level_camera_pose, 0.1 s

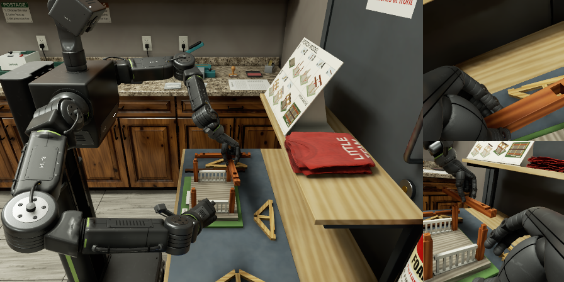R -36 604 635, -15 76 63, 76 -32 56, 34, tips 13 15 104, 20 62 105, 5 63 105, -8 33 55, -18 33 50. L 76 615 912, 3 94 -33, -99 -3 -16, 15, tips 12 -25 105, 18 -53 107, 2 -54 106, -8 -34 55, -18 -33 50. Base. Camera 812, 0 50 87, 100 0 0
R491651409485576563576468556034t500500500i500500500m500500500r500500500l500500500 L519654478503594467401497484015t500500500i500500500m500500500r500500500l500500500 B500500500

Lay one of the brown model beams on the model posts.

L520656472500594466400498496000t503483495i500512496m500504499
